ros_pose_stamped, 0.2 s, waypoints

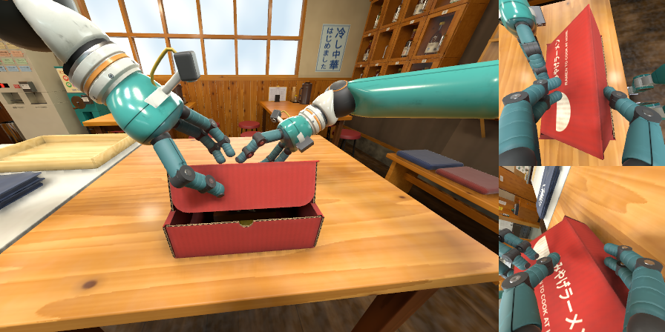R 520 -65 91, -8 83 -55, 53 -44 -73, 66, tips 0 -42 145, 12 40 146, -12 42 146. L 425 -1 141, 5 -64 -77, -97 15 -19, 62, tips 0 41 145, 12 -38 146, -12 -38 146. Base. Head -9 29. Camera 198 -14 265, 87 -13 -48, -15 -99 0
right_pose: {position: {x: 0.5200, y: -0.0648, z: 0.0909}, orientation: {x: -0.842, y: -0.260, z: -0.094, w: 0.462}}
right_gripper: {position: 0.0659}
right_thumb: {thumb_x: 0.0000, thumb_y: -0.0418, thumb_z: 0.1452}
right_index: {index_x: 0.0115, index_y: 0.0404, index_z: 0.1464}
right_middle: {middle_x: -0.0115, middle_y: 0.0420, middle_z: 0.1464}
left_pose: {position: {x: 0.4249, y: -0.0014, z: 0.1413}, orientation: {x: 0.587, y: -0.734, z: 0.283, w: 0.191}}
left_gripper: {position: 0.0617}
left_thumb: {thumb_x: 0.0000, thumb_y: 0.0408, thumb_z: 0.1451}
left_index: {index_x: 0.0115, index_y: -0.0381, index_z: 0.1463}
left_middle: {middle_x: -0.0115, middle_y: -0.0379, middle_z: 0.1462}
base: {forward: 0.0000, left: 0.0000, turn_left: 0.000}
head: {pan: -0.151, tilt: 0.497}

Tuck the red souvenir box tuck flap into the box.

right_pose: {position: {x: 0.5197, y: -0.0648, z: 0.0907}, orientation: {x: -0.841, y: -0.264, z: -0.089, w: 0.463}}
right_gripper: {position: 0.0656}
right_thumb: {thumb_x: 0.0000, thumb_y: -0.0423, thumb_z: 0.1449}
right_index: {index_x: 0.0115, index_y: 0.0407, index_z: 0.1461}
right_middle: {middle_x: -0.0115, middle_y: 0.0402, middle_z: 0.1465}
left_pose: {position: {x: 0.4272, y: -0.0017, z: 0.1243}, orientation: {x: 0.587, y: -0.735, z: 0.286, w: 0.185}}
left_gripper: {position: 0.0599}
left_thumb: {thumb_x: 0.0000, thumb_y: 0.0389, thumb_z: 0.1452}
left_index: {index_x: 0.0115, index_y: -0.0378, index_z: 0.1463}
base: {forward: -0.0002, left: 0.0002, turn_left: 0.000}
